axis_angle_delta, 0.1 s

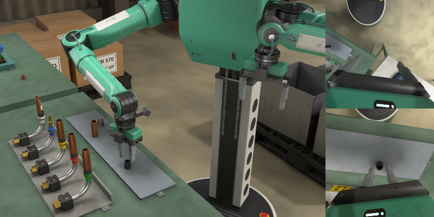R 540 -140 50, 0 0 -100, 13 99 0, 36. L 426 282 331, 0 0 -100, 0 100 0, 110. Base. Camera 1501 606 884, -75 -47 -47, -52 85 -1

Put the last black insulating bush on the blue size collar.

right position: 0.0 0.0 -0.3; rotation: 0.95 0.25 0.21 0.1
left position: 0.0 0.0 0.0
base: 0.0 0.0 0.0
